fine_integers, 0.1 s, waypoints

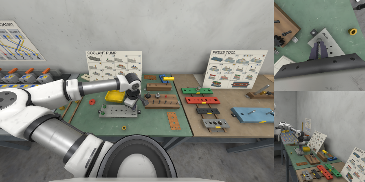R 557 20 67, 0 0 -100, -88 47 0, 9. Base. Head 0 49. Camera 248 0 575, 66 0 -75, 0 -100 0
55685,2010,6653,-16192,26913,-82,912,0,0,0,7,8496

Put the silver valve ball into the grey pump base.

55690,1992,6330,-16189,26903,-88,2312,65,-1,-1,-24,8474
